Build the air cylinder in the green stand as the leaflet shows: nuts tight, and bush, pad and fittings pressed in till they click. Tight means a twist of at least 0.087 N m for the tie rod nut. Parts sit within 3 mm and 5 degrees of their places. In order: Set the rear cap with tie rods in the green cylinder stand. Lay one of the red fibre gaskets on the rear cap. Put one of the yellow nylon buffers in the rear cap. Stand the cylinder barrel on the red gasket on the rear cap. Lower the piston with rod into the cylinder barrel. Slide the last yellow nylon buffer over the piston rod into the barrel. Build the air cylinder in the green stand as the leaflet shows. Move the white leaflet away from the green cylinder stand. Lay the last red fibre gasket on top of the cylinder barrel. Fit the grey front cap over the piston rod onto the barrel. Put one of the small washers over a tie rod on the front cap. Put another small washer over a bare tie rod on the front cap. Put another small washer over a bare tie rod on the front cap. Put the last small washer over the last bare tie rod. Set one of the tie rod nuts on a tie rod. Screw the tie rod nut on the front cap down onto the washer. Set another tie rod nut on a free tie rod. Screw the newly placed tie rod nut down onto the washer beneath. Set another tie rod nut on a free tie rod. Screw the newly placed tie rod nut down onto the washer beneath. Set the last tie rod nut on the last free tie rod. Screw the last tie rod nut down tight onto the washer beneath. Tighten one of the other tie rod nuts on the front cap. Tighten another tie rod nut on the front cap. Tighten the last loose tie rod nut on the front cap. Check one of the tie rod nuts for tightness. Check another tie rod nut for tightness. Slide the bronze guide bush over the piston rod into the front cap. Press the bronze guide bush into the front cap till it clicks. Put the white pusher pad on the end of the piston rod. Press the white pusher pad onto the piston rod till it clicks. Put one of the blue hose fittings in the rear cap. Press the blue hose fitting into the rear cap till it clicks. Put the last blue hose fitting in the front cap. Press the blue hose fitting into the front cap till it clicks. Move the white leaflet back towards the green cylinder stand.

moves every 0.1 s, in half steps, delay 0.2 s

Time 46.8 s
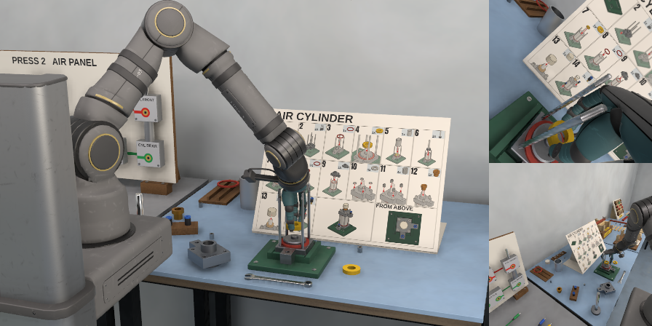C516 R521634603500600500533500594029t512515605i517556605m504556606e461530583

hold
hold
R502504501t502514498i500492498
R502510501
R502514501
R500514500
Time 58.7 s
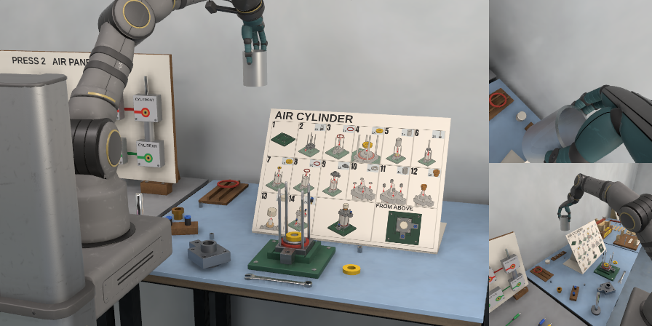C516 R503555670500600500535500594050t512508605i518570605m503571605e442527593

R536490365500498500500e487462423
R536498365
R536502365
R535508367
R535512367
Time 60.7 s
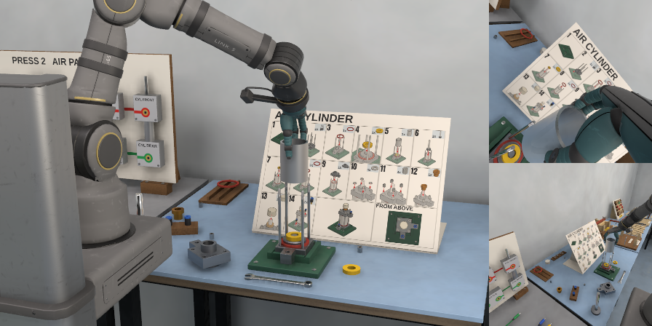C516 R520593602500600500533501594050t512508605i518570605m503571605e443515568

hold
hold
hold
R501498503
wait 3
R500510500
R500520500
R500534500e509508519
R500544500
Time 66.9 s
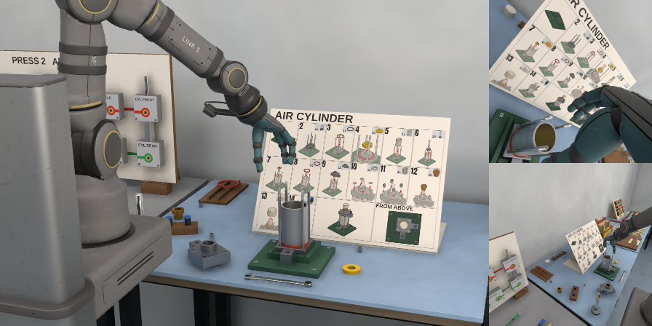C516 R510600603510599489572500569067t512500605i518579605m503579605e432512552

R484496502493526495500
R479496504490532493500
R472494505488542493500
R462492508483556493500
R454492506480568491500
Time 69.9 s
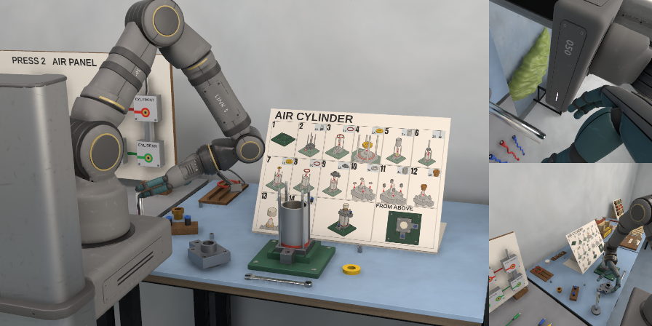C516 R448613605426542552443500418067t512500605i518579605m503579605e457528585

hold
hold
R500498500t500502500i500497500m500497500
Rt500508500i500491500m500492500
Rt500511500i500488500m500488500
Rt500511500i500495500m500493500
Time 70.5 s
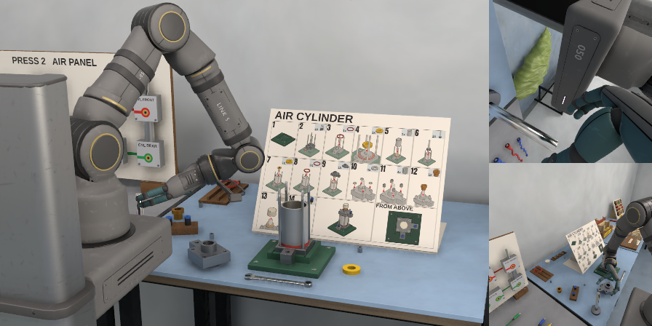C516 R448618605426542552442500418064t512500605i518577605m503577605e458530586

Rt500504500i500495500m500495500
Rt500503500m500497500
Rm500498500
Rt501509499i500493499m500496499
Rt500501500i500499500m500499500
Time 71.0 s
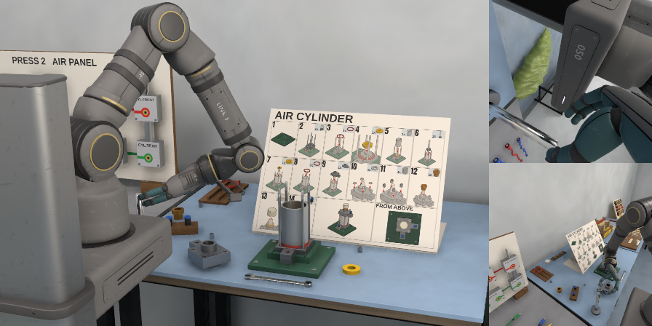C516 R448618605426542552442500418044t512511605i518567605m503567605e458530586

hold
Rt500497500
Rm500501500
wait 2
R499500502
R487508510
R472516519
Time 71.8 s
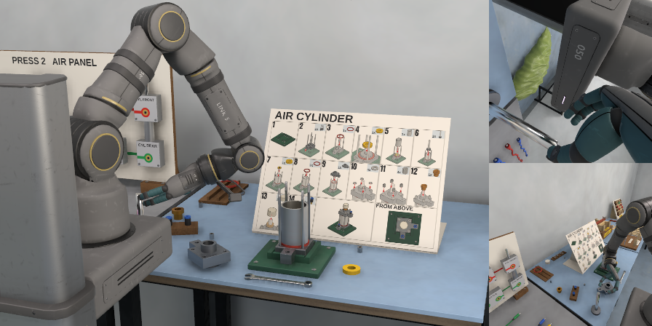C516 R448618605426542552442500418041t513513604i518565605m503566605e458530586

R461520525
R460520526
R468516523501502498500
R477514518
R487508510
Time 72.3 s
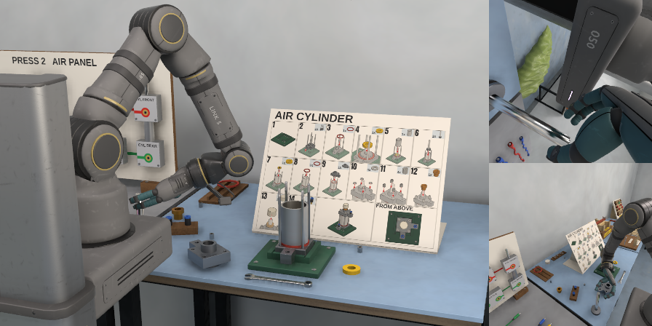C516 R442621609426542552442499418041t513512604i518565605m503566605e457531588

hold
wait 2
Rt500503500i500497500m500497500
Rt500505500i500495500m500495500
Rt500505500m500495500
Rt500505500i500495500m500495500
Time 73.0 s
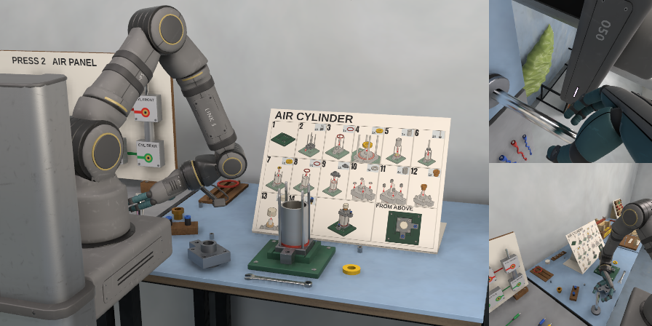C516 R439623611427543553442500419040t513513604i518565605m503566605e456531589

Rt500504500i500495500m500495500
Rt500504500i500495500m500495500
Rt500504500i500495500m500495500
Rt500504500i500495500m500495500
Rt500504500i500495500m500495500
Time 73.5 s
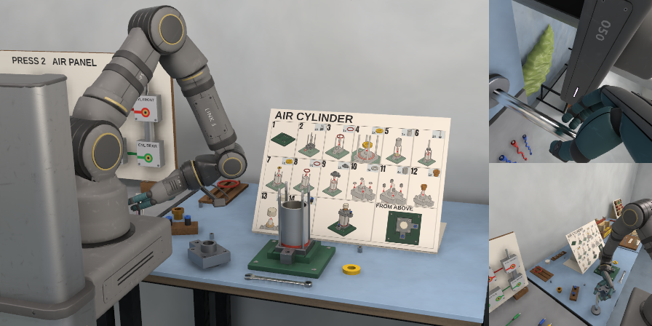C516 R439623611427543553442500419026t513519604i518557605m503558605e456531589

Rt500504500i500495500m500495500
Rt500504500i500495500m500495500
Rt500505500i500499500m500495500
Rt499500500m500495500
Rt500505499i500495499m500499499
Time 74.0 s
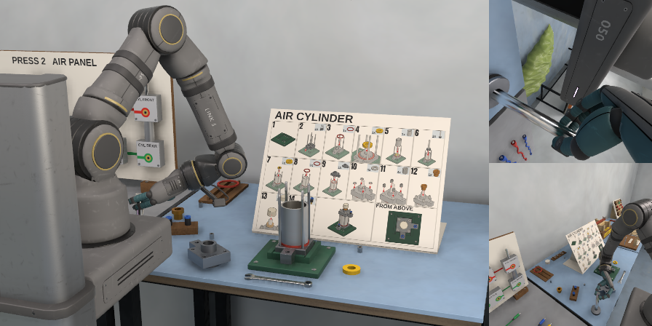C516 R439623611427543553442500419015t513524605i518551606m503551605e456531589

Rt501513496i499490497m500497498
Rt502521493i499486495m500495497
Rt502521492m501493496
Rt502521492i499485494m501492496
hold
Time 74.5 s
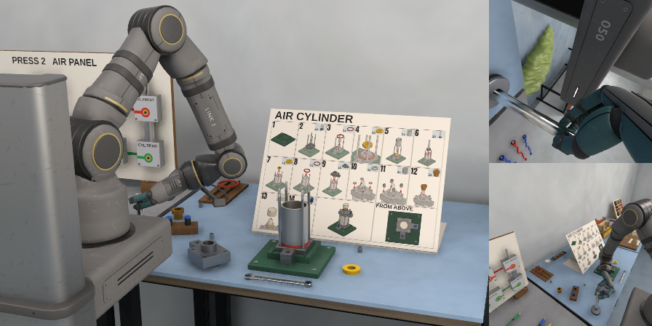C516 R439623611427543553442500419011t513526604i518549606m503549605e456531589

hold
R502484501
R502468501
R500442500
R503422499
R519394497499508502500
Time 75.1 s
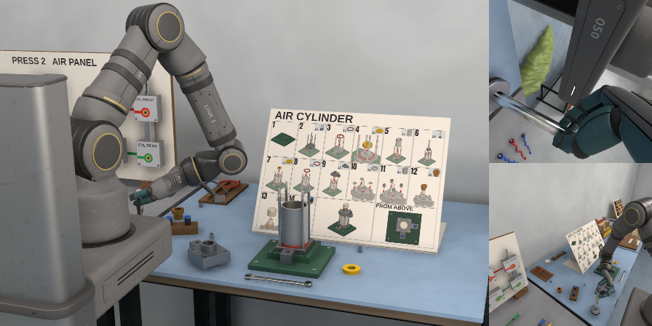C516 R439621611427543553442500419010t513527604i517549606m504549605e456530588

R540376493499520502500
R574374486499540502500
R599388482502556501500
R621408478502566501500
R629424479502570501500
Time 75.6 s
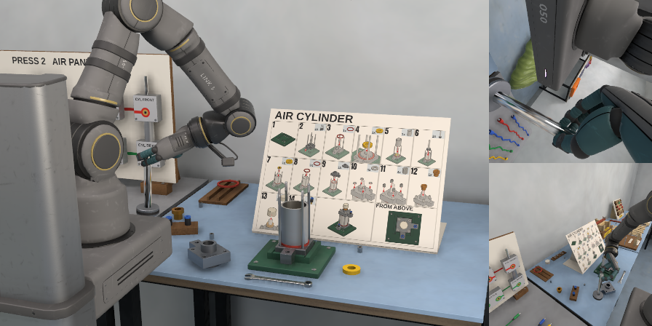C516 R447597610435543563430500428010t514527604i517549606m504549605e448519576

R631438480501572503500
R632448481502574501500
R632458483500574500500
R630464482500574500500
R629470484500574500500
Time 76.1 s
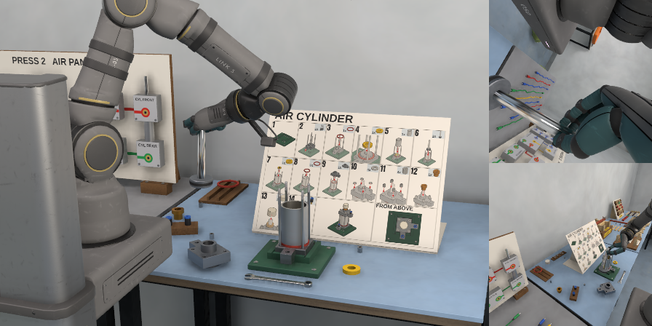C516 R476582606476542587404500473010t514527604i517549606m504549605e448516566

R629476484500574500500
R630484486500572500500
R625494488500570500500
R604506490500560500500
R579516495501546498500
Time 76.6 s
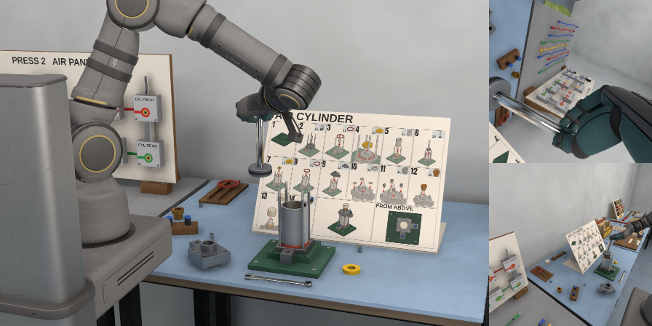C516 R506576603524543587404500527010t514527604i517549606m504549605e451517563

R545516497501526498500
Rt500520492m500493497
hold
hold
hold
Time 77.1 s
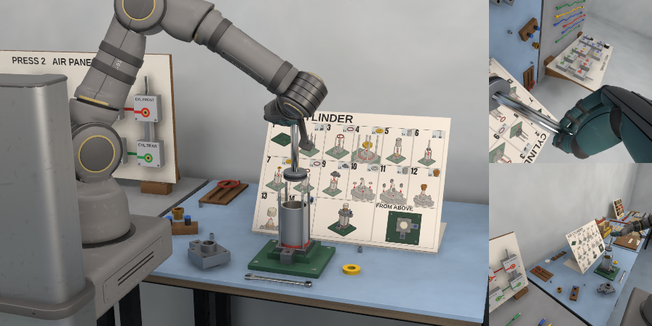C516 R520579601546542578414500551010t513527604i517549606m504549605e454518564

R499500502
hold
R499502502
hold
R499500502
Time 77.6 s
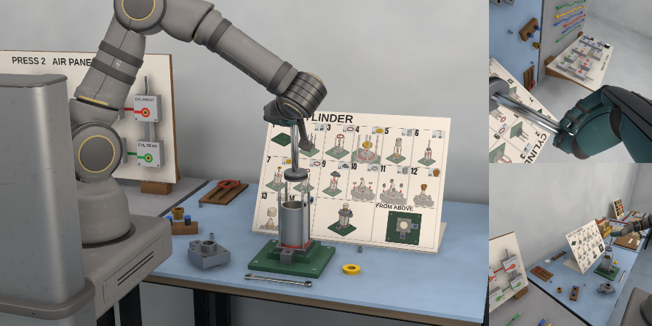C516 R520579601546542578414500551010t513527604i517549606m504549605e454518564

hold
hold
R499508502496500505500
R501520503492500508500
R501536503
